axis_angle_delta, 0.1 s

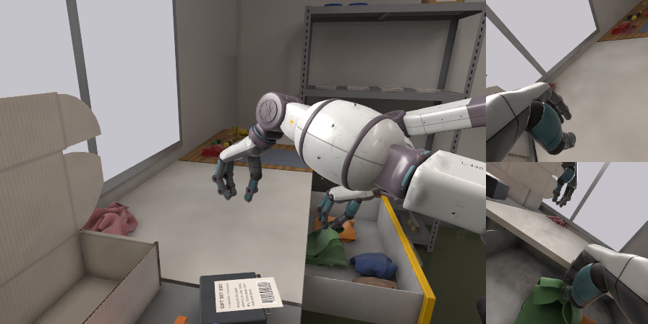R 698 -15 780, 32 2 -95, 95 3 32, 0, tips 23 51 151, 29 72 155, 6 69 154. L 949 180 946, 0 0 -100, -95 30 0, 30, tips 22 -33 153, 30 -83 155, 6 -84 154. Base. Camera 773 897 1273, 22 -93 -31, -97 -23 1

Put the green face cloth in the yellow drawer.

right position: -1.0 -0.2 -0.8; rotation: -0.06 0.99 0.14 7.6; thumb: 0.2 2.0 -0.9; index: 0.1 -1.7 -0.7; middle: 0.1 -0.7 -0.4
left position: 0.0 0.0 0.0; thumb: 0.0 0.0 0.0; index: 0.0 0.0 0.0; middle: 0.0 0.0 0.0
base: 0.0 0.0 0.0
